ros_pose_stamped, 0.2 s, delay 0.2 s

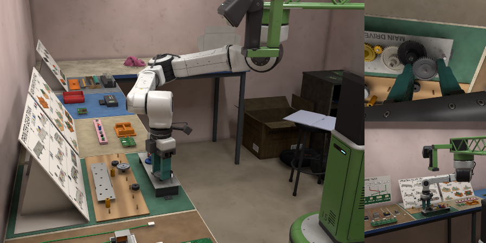R 696 166 66, 0 0 -100, -42 91 0, 42. Base. Camera 806 1259 626, -15 -93 -34, -99 15 2
pose: {position: {x: 0.6962, y: 0.1662, z: 0.0659}, orientation: {x: 0.216, y: -0.976, z: -0.001, w: 0.001}}
gripper: {position: 0.0421}
base: {forward: 0.0000, left: 0.0000, turn_left: 0.000}

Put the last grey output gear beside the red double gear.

pose: {position: {x: 0.6966, y: 0.1662, z: 0.0698}, orientation: {x: 0.215, y: -0.977, z: -0.001, w: 0.001}}
gripper: {position: 0.0571}
base: {forward: 0.0001, left: 0.0001, turn_left: 0.000}
